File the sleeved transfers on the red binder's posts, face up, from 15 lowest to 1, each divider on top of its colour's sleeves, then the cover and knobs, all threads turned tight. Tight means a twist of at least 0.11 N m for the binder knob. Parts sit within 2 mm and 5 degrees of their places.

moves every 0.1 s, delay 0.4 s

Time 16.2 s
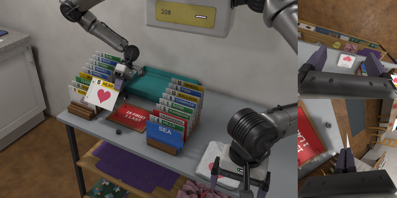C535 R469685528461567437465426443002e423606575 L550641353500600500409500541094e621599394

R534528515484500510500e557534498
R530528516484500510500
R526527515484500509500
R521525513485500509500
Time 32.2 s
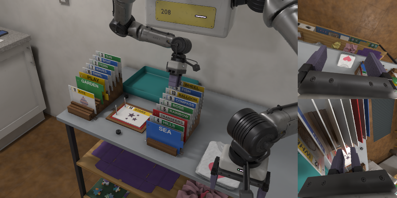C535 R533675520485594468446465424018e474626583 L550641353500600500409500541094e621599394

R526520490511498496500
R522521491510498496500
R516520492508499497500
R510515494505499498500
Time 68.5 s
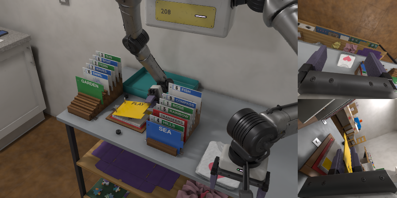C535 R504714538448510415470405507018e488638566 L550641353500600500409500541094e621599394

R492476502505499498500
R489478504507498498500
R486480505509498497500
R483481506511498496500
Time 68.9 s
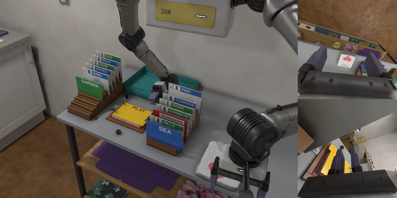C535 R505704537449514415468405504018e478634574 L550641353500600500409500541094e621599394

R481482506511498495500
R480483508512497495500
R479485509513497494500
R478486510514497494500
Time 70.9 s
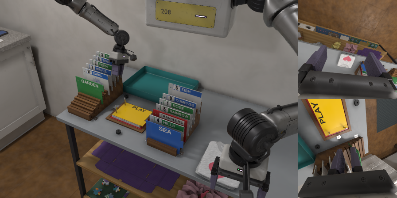C535 R459680559488595472446470422018e407579572 L550641353500600500409500541094e621599394

R484516511510498496500
R486517510509498497500
R489517508507499498500
R492515506505499498500
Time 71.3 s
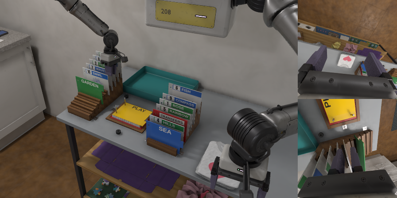C535 R451684565496599489446488416018e403574567 L550641353500600500409500541094e621599394

R496508503
hold
R500500500
hold
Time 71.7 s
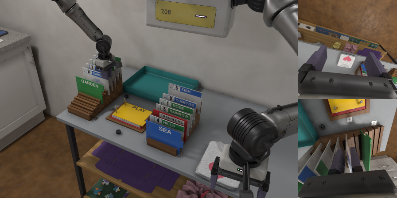C535 R446691569500600499448499415018e403576567 L550641353500600500409500541094e621599394

R500500500500500500482
hold
hold
hold
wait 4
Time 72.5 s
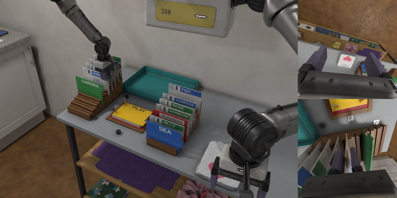C535 R446692569500600500448500414012e403576567 L550641353500600500409500541094e621599394

R500497500
R500482500
R500466500
R503460497497500502500
R508464494493500504500
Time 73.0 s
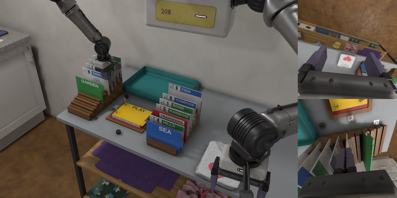C535 R446692569500600500448500414002e403576567 L550641353500600500409500541094e621599394

R514471490490501506500
R517476488488501507500
R521480486485500508500
R523485484484500509500
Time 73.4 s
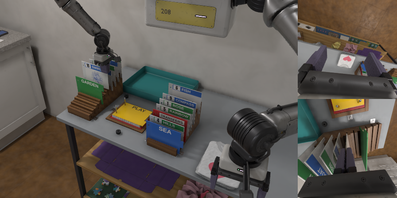C535 R447678568498600497448496414002e399566563 L550641353500600500409500541094e621599394

R526490482483500510500
R527495482483500510500
R528499482483500510500e526536524
R529504481483500510500e530540523
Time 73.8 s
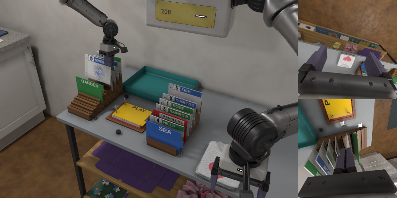C535 R454668562487597478450475417002e401569567 L550641353500600500409500541094e621599394

R530510480482500510500
R530514481483500510500
R530518483483500510500
R529522484483500510500
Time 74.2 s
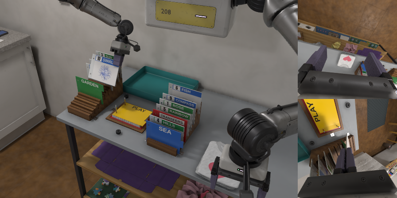C535 R466667554473586456455448427002e412584576 L550641353500600500409500541094e621599394

R529526487483500510500
R527530488483500510500
R526533491483500510500
R523536493484500510500
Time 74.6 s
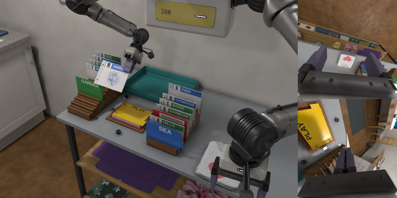C535 R478673546461566436465425443002e430602584 L550641353500600500409500541094e621599394

R521537496484500510500e548538487
R519538498485500509500
R517537500487500508500
R514535501489500507500
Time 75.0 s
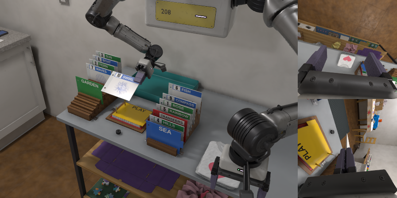C535 R490686542453541422478409465002e451619583 L550641353500600500409500541094e621599394

R510531501491500506500
R507526501493500505500e547516480
R504519501e535509486
R502512502
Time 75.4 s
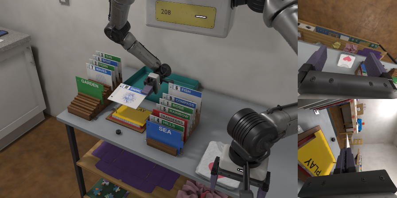C535 R498702541449517416491401486002e472633575 L550641353500600500409500541094e621599394

hold
hold
R499500501500500500500
hold
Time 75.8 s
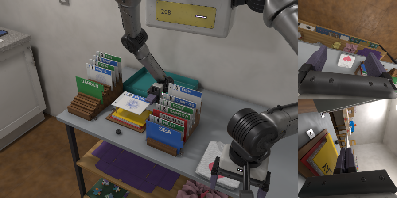C535 R501712541448506415497400495002e487638568 L551641353500600500409500541094e621599394

R500500500
hold
hold
R500501500
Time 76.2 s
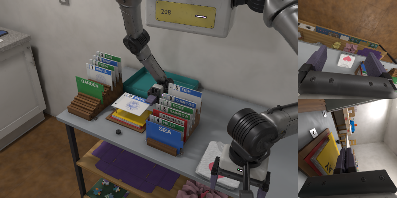C535 R500713541448507415497400494002e487638568 L550641353500600500409500541094e621599394

R500502499
R500502499498500497500
R500501499496500494500
R499501500495500490500
R498501500494501488500
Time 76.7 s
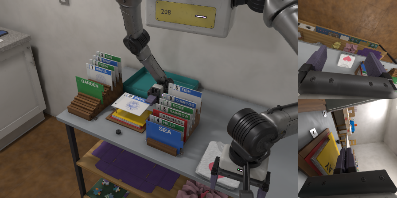C535 R501713541448507415497400494002e488638567 L550641353500600500409500541094e621599394

R497502500494501488500
R497503500494501490500
R498502500496501493500
R499502500498500495500
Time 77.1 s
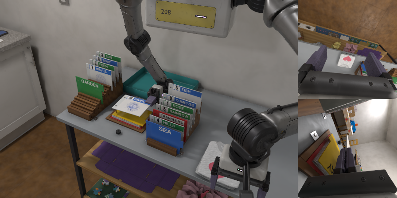C535 R500713541449507414486401500002e487638567 L550641353500600500409500541094e621599394

R500501501499500497500
hold
hold
R500500500500500500516
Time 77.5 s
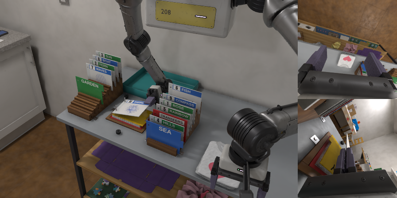C535 R499714541448507415474404508002e487639566 L550641353500600500409500541094e621599394

hold
hold
hold
hold
hold
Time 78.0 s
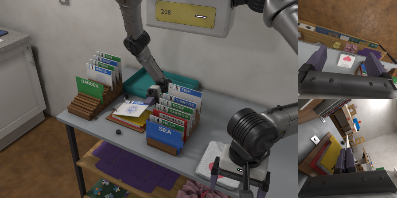C535 R499715541449507414472404508002e487639566 L550641353500600500409500541094e621599394

R502500499
R513500492
R524498486
R520489488
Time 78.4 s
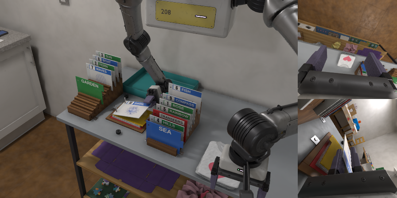C535 R499715541449508414472404508018e487639566 L550641353500600500409500541094e621599394

R508478496501500500500
R500470502505499499500
R501467502510498496500
R502465500514497494500
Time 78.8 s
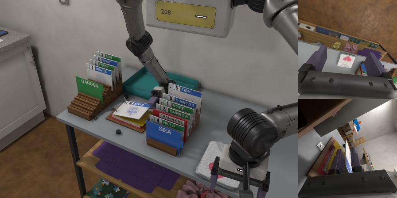C535 R506713536449508415472404509018e490639565 L551641353500600500409500541094e621599394

R502465499516497493500
R503465497517497493500
R506467495518496493500
R510469491518496493500
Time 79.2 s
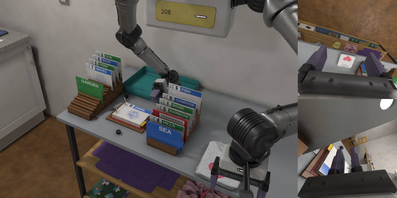C535 R507699536451522416467406495018e473630578 L550641353500600500409500541094e621599394

R513472488517497493500
R517477485517497492500
R520481483518497493500e501498502
R525486481518497493500
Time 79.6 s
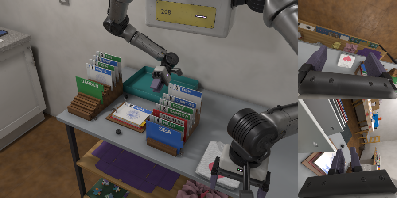C535 R509685534459548423458415469018e460620586 L550641353500600500409500541094e621599394

R529491479518497493500
R531496479518497493500
R532499478518497493500
R533504478518497492500
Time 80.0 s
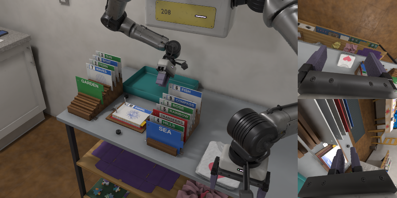C535 R518677527469571437450431447018e461619588 L550641353500600500409500541094e621599394

R534507479518497492500e536520483
R532512481518497493500e535521479
R530516481518497493500
R528520483518497492500
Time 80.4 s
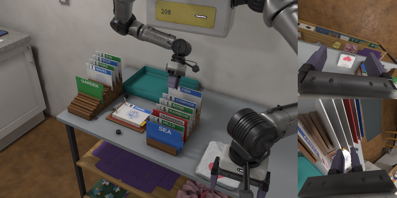C535 R531677518480588458446454429018e475625585 L550641353500600500409500541094e621599394

R525523485518497492500
R520525488516497494500
R515523491512498495500
R508514495507499497500
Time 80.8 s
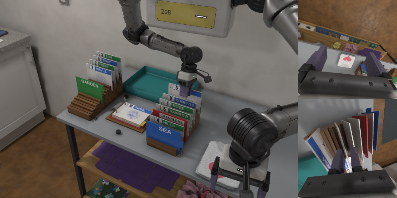C535 R544683509492598482446481418018e489633575 L550641353500600500409500541094e621599394

R502505498
hold
hold
R500500500500500500482
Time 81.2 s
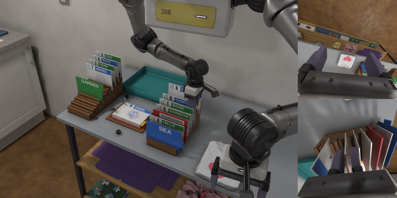C535 R551692505500600500448500415018e497637566 L550641353500600500409500541094e621599394

hold
hold
hold
hold
hold
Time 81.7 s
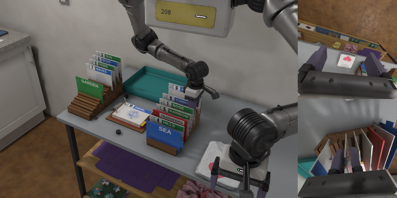C535 R551692505500600500448500414018e497638566 L550641353500600500409500541094e621599394

R499497500
R499481500
R499465501499500501500
R496459505495500503500
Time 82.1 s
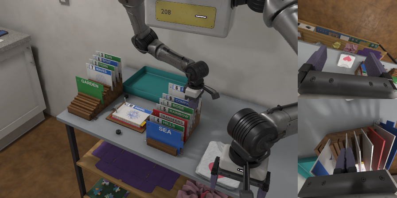C535 R551692505500600500448500414002e497638566 L550641353500600500409500541094e621599394

R492462511491500506500
R487467519487500508500
R484470523484500509500
R480475525483500510500
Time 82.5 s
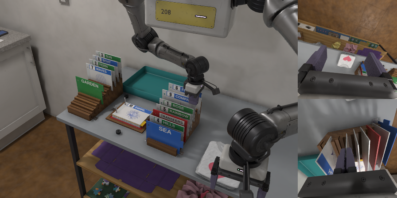C535 R550682505499600499448499415002e497635569 L550641353500600500409500541094e621599394

R477481525483500510500
R473488525483500510500e463485517
R470494524483500510500e460487512
R468501522483500511500
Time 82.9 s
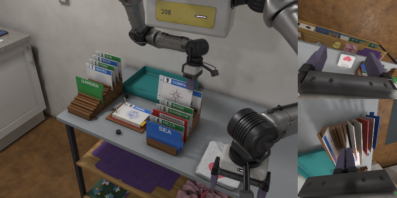C535 R545668514488597479450476417002e489629580 L550641353500600500409500541094e621599394

R467508520483500511500
R467515518483500510500
R467521517483500510500
R469528515483500510500
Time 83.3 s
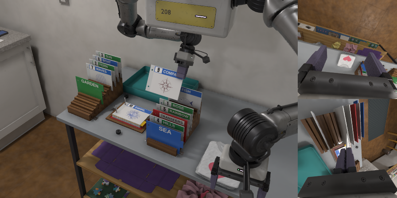C535 R533664524474586456455449426002e473623586 L550641353500600500409500541094e621599394

R471534513483500510500
R473538511483500510500e496510488
R476541511484501510500e504515486
R479544510484501510500
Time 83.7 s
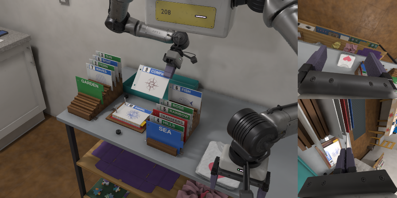C535 R519671532462567437465426442002e461620586 L550641353500600500409500541094e621599394

R482544508483500510500
R485542507484500510500
R487540505485501510500
R491535504487501508500e545519481
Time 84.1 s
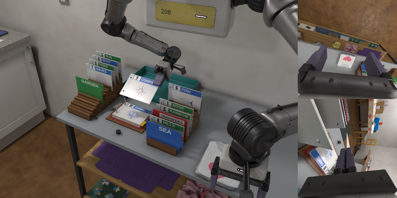C535 R508688537453543423478410464002e462626581 L550641353500600500409500541094e621599394

R493529503490500506500
R497520503495500504500
R498512501
R499506501
